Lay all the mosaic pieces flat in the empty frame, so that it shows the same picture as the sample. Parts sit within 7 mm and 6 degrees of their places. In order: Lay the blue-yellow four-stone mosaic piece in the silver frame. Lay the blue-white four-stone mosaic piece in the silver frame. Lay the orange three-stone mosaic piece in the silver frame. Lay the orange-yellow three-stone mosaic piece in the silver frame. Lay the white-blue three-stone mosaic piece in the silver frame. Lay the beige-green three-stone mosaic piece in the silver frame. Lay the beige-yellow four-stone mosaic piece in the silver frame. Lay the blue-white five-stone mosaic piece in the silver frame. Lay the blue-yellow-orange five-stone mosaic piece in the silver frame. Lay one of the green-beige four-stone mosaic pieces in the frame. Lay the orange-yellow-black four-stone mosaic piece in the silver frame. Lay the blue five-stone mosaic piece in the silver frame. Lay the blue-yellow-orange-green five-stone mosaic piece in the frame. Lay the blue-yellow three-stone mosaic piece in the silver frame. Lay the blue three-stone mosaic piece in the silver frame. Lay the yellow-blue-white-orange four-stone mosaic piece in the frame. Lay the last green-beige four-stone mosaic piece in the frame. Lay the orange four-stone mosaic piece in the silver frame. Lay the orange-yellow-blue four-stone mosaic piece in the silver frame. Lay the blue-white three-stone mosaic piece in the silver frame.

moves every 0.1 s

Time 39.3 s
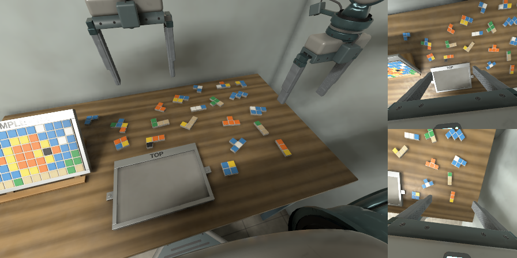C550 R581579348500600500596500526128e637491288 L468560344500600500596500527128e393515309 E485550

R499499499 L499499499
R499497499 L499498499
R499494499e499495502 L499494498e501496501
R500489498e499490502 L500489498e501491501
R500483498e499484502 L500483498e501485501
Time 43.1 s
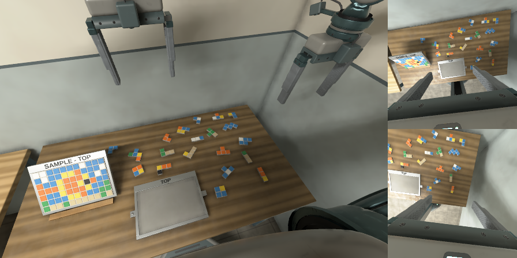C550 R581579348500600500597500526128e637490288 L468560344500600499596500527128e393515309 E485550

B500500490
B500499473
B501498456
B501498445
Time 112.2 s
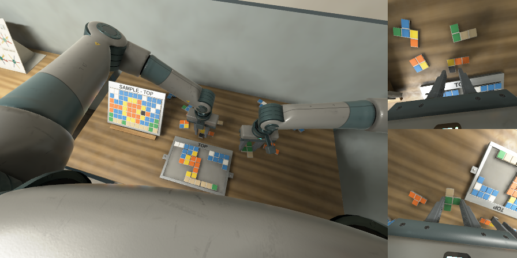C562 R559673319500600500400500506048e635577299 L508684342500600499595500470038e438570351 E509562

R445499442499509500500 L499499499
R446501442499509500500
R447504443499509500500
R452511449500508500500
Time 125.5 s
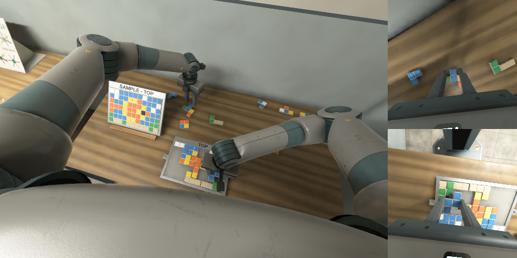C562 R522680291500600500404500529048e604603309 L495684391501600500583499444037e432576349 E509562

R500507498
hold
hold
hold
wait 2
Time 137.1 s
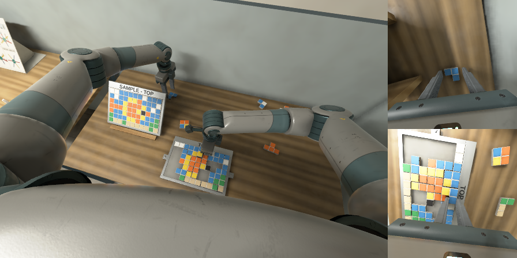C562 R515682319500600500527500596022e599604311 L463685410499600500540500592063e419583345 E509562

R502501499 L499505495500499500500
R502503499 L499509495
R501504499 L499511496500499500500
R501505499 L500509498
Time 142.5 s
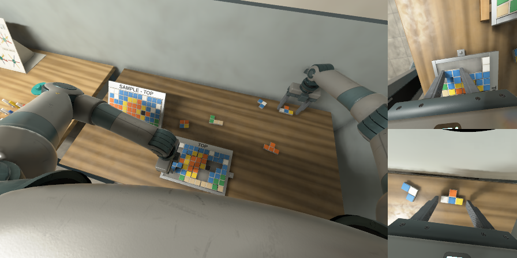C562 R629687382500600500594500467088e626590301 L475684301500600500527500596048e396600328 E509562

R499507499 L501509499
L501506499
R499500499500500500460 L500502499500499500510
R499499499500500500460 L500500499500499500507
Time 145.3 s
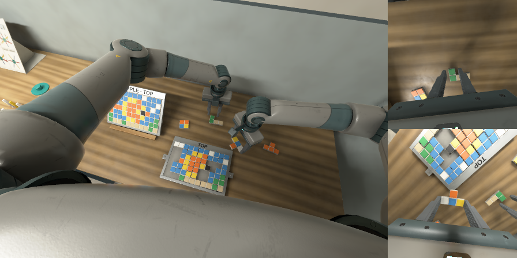C562 R546671322500600500453500589073e627589301 L525684372500600500598500478038e452579348 E509562

R438504454500451501500
R445513459499453500500 L499500499500500500500
R454522466499457500500 L499499499
R469526477499466500500
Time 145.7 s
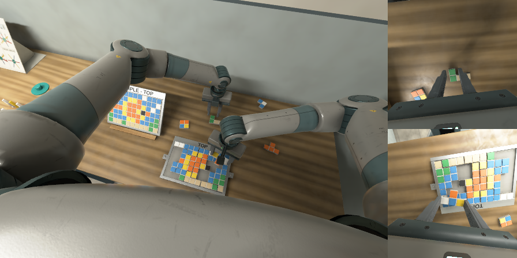C562 R529674309500600500415500553073e610594312 L525684372500600500598500478038e452580348 E509562

R483524487500476501500
R494516495500487501500
hold
hold
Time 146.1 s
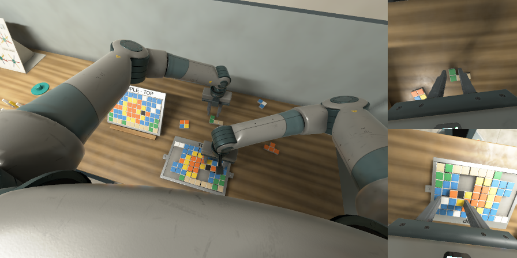C562 R523682304500600500404500528073e605596313 L525684372500600500598500478038e452580348 E509562

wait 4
R499499500
hold
hold
R499499499
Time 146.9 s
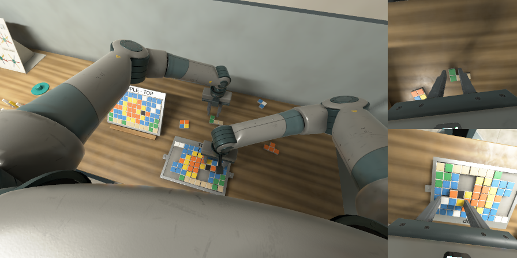C562 R523682304500600500404500527073e605596313 L525684372500600500598500478038e452580348 E509562

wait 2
R500500499 L499502498
R500501499 L498505498500499500500
R500503499 L498509498
R500504499 L498511498
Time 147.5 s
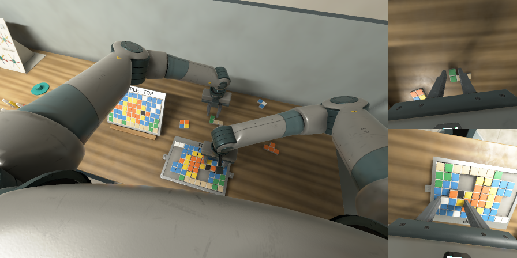C562 R523683304500600500404500527073e605597313 L525686372500600500598500479038e452581348 E509562

R500505499 L499511498
R500504499 L499508498
hold
R499501499500500500510 L499500499500500500462
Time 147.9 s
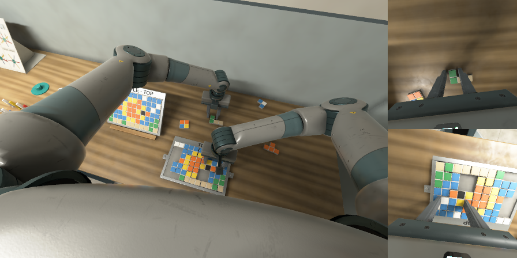C562 R523685304500600500404500527073e605597312 L524689372500600500598500479038e453583347 E509562

R499500499500500500507
hold
L500499499
L500498499
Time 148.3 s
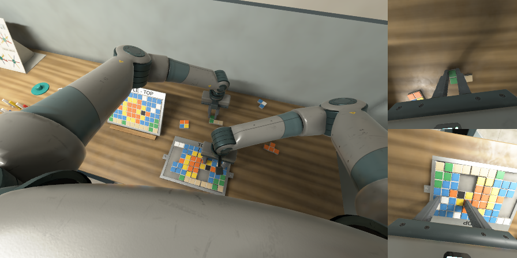C562 R523685304500600500404500527080e605598312 L524690372500600500598500479023e453583347 E509562

R500494499 L500494499
R500488499500501500500 L499488499
R503481501500507500500 L498480499
R510477503500515500460 L496474495
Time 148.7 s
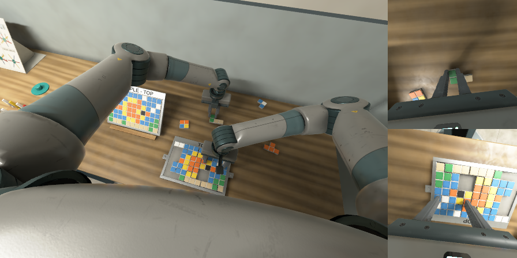C562 R523682304500600499404500528080e605596313 L524687372500600500598500479023e452581348 E509562

R530478510500528500460 L486470481
R551482516500540499479 L474469466500501499500
R568489522500548499500 L463476451
R574494524500551499500 L456483443499502500500
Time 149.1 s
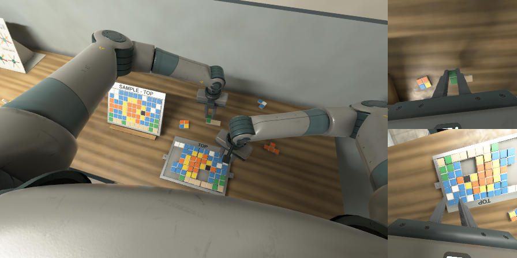C562 R535675309500600499421500561038e621592304 L519677364501600501598500479023e440574350 E509562

R576497525501551499500 L452491439
R577499525501551499500 L452495439499502501500
R577501525500552500500 L452497438
R576504525500551500500 L452499438
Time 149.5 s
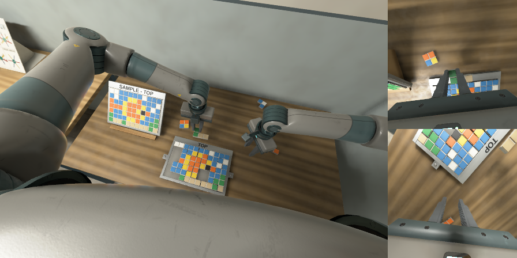C562 R566675319500600500481500598038e641586286 L501674341500600501597500476023e423572350 E509562

R568511523500549499500e526489466 L452499438499501500500e462505490
R557519519501544499500 L452501438499502500500
R537522513501534499500 L451502438
R519521506501523499500 L452504439
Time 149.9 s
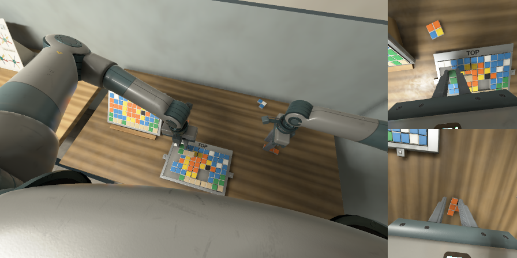C561 R587681327499600500536501593038e649584275 L484674319501600501597500474022e409576345 E509562

R505513501 L457510445499501500500
R500506499500504499500 L464516454
L476519469
L487518483500501501500
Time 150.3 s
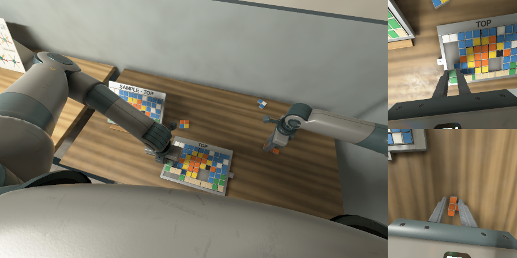C561 R589684327500600500545500589038e648586275 L472678304501600500596499474022e400584339 E509562

L495512493
hold
L500501499
hold
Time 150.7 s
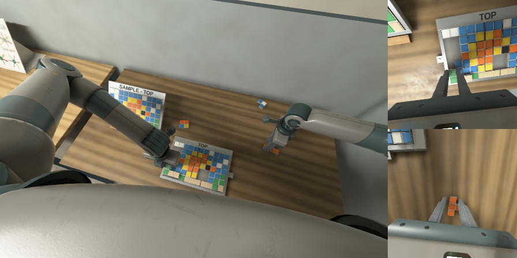C561 R589684327500600500545500589038e648586275 L470682301500600500596500473022e399586338 E509562

hold
R499502500 L499500498
R499505501 L499501498
R499510501 L499503498500499499500
R500511501 L499505499
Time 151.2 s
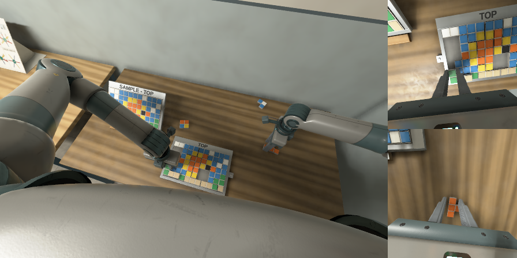C561 R589686328500600500545500589038e647587275 L470683301500600500596500473022e399587337 E509562

R500510500 L499507499
R500507499 L500507499500500500500e504501501
hold
R499501499501500500462 L500501500500500500510
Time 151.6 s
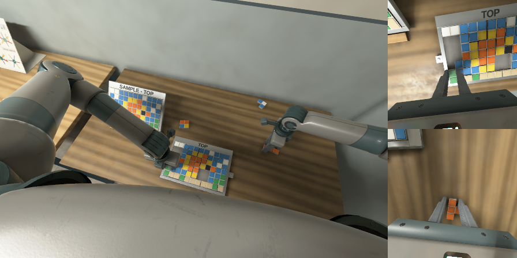C561 R589690328500600499545500589038e647589275 L470686301500600500596500474022e400588337 E509562

L499500500500500500507
hold
R499499499500500500500
R499498499 L499499499
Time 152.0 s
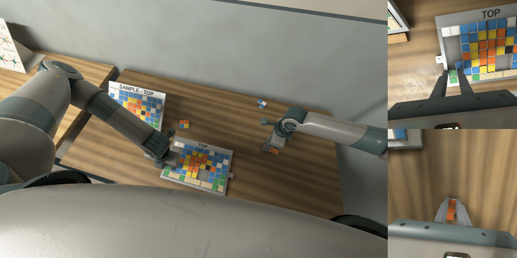C561 R589690328500600500545500589023e647589275 L470686301500600500596500474029e400588337 E509562

R500493499 L500494499
R500487500 L500488499500499500500
R499480500500503500500 L500481501500493500500
R494475499500507500500 L501477506500484500533
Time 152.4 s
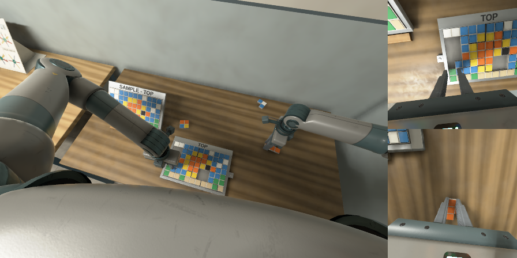C561 R589685328500600500547500588023e648587275 L470681301500600500598500478030e399586338 E509562

R477471497500513500500 L506478525500471500500
R457470496500518500500 L512481545500459500500
R439476495500521500500e475514532 L516487562500451500500e496488503
R430483495499523500500e466521538 L518492569500448500500e501492504
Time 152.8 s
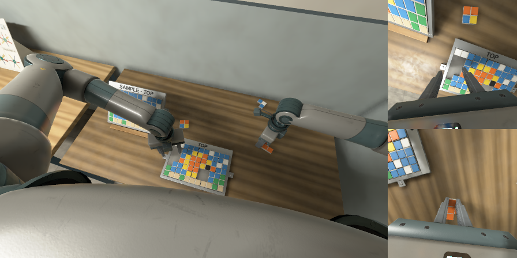C561 R576677327500600500562500578023e644588280 L473676315500600500598500520062e396583338 E509562

R426489494499523500500e458527540 L519496571500447499500e506496503
R425492494500523500500e452530538 L520499571501447499500
R424494493500523500500 L520501571501446500500
R424495492500524500500 L519504569501447500500
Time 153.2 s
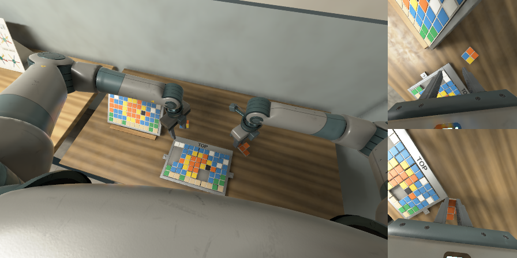C562 R547673325500600500584500555023e628598293 L481675343499600499558501582062e400582339 E509562

R425496493500524500500 L517512561501449500500
R425497493500524500500 L514520551501454499500
R425498493500523500500 L509523532501465499500
R424498493501523500500e429526519 L504521516501477500500
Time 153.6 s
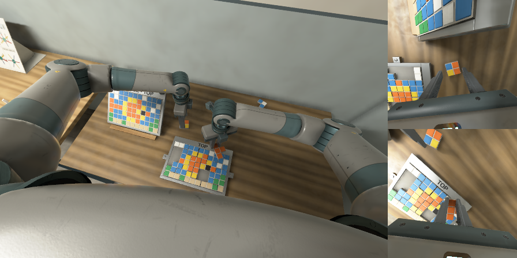C562 R520673322500600499596500528023e605610302 L486682360500600499509501600062e407588340 E509562

R424498493501523500500e427523515 L501514503501488500500
R425499493501524501500e428513517
R425501493500524501500e429507516
R427504494500523501500e430507510
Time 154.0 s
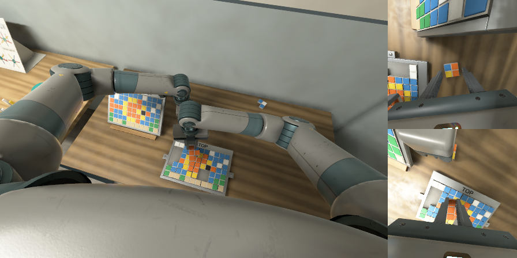C562 R493673320500600500600500499023e579616309 L486684360500600500501500600062e409591339 E509562

R436512494500522501500e437512499
R448520494501520501500
R467523496501515501500
R484521498501510501500
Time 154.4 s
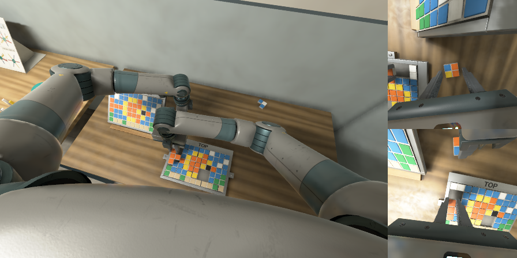C562 R476680319500600500597500476023e560621307 L487684360500600500502500600062e409591339 E509562

R496514499
R501506499500503500500
R501501499500501500500
hold
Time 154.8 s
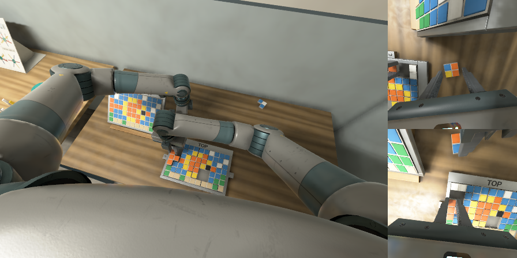C562 R475682319500600500596500473023e558623305 L486684360500600500502500600062e409591339 E509562

hold
hold
hold
R502499499 L502499499
R503499499
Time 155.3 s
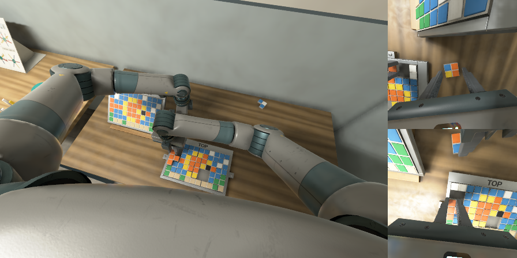C562 R475682319500600500596500473023e559623305 L487684360500600500502500600062e409591339 E509562

hold
hold
hold
R501499499500501500500 L501501498
R501501500 L500505496501499500500
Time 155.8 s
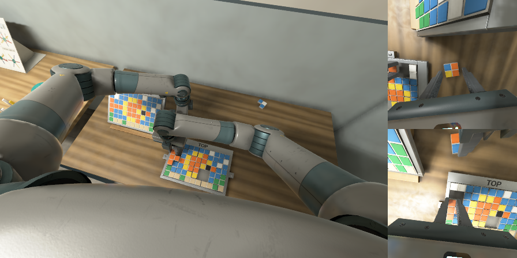C562 R476682319500600500596500473023e559623305 L487685360500600500502500600062e409591339 E509562

R501504500500501500500 L500509496
R501507500 L500511497
R501508499 L500510499
R501508498 L501507499
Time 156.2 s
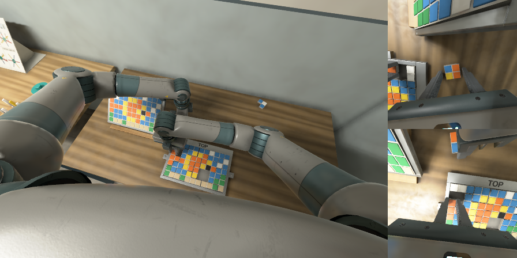C562 R476685319500600500596500472023e559624304 L486689360500600500501500600062e409593338 E509562

hold
R500502498500500500510 L501501499500500500460
R500500498500500500507 L501499499500500500460
L501499499500500500460
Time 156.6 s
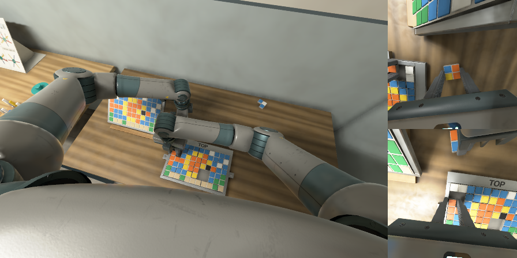C562 R475686319500600500596500472030e559624303 L487690360500600500501500600048e409594338 E509562

L501499499500500500490
R501498499 L501498499500500500490
R501493499 L500494499500500500490
R501488499 L500489499
R503480499500495500500 L500490499
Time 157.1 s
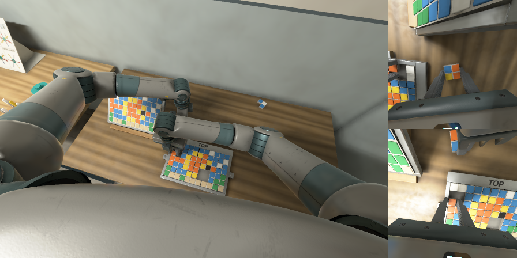C562 R475684319500600500596500472030e559624304 L487688360500600500501500600048e409593338 E509562

R508474498500489500508e509486513
R528472494500480500500e529482516 L501497499
R549474490500472500500e550479515 L501498499
R568480486500466500500
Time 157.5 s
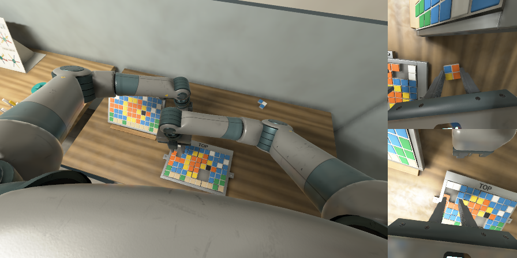C562 R484676317500600500600500493038e568619308 L487687360500600500501500600048e409592338 E509562

R576485486500463500500
R580490493499462500500
R580493503499462499500
R577495517499462499500
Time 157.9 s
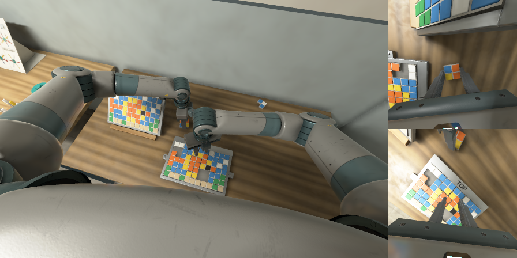C562 R510672315500600501592500538038e595609309 L486687360500600500501500600048e408592338 E509562

R574496528500462500500e569454494 L500498499500499500500
R571496537499462500500 L500489499500495500500
R568497543500463500500 L501480495500490500500
R564497548500463500500 L506471481500483500500
